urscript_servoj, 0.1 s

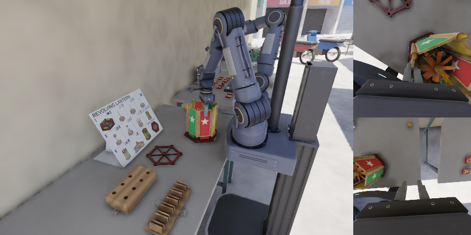R joints 14 -4 2 106 -21 75 -7, 340 -351 1148, 0 0 -100, 0 -100 0, 28. L joints -47 32 -7 120 -17 43 87, 309 7 994, 0 1 -100, 54 -84 -1, 4. Torso joints 584. Base. Camera 8 988 1460, 40 -81 -43, -90 -43 -2
servoj([0.2376, -0.0619, 0.0315, 1.8419, -0.3584, 1.3008, -0.1214]) # right
rq_move(191) # right
servoj([-0.8118, 0.5641, -0.1272, 2.0938, -0.3052, 0.7419, 1.5133]) # left
rq_move(245) # left
set_torso([0.584])
set_base([0.000, 0.000, 0.0000])

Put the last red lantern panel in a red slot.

servoj([-0.8109, 0.5655, -0.1271, 2.0932, -0.3041, 0.7420, 1.5135]) # left
rq_move(211) # left
set_base([0.000, 0.000, 0.0003])
